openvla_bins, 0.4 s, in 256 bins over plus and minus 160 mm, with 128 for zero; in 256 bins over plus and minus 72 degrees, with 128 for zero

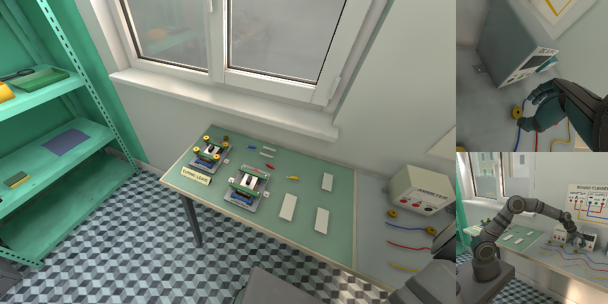R 720 250 507, -1 70 71, 99 11 -10, 38, tips 13 14 104, 18 64 105, 3 65 105. Base. Head 26 45. Camera 593, 0 -70 -71

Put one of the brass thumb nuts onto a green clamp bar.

127 128 128 128 128 128 118 128 128 128 128 128 128 128 128 128 128 128 128 128 128
